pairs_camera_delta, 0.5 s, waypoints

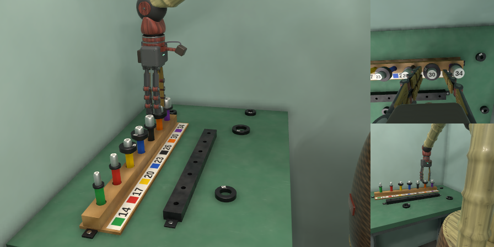R -83 -58 1016, 2 92 40, 26 -39 88, 60. Camera 1268, -3 -92 -40

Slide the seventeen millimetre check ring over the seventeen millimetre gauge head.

position x=+85 y=-39 z=+38 rotation rx=-0.1 ry=+0.1 rz=-0.1 grip=-5
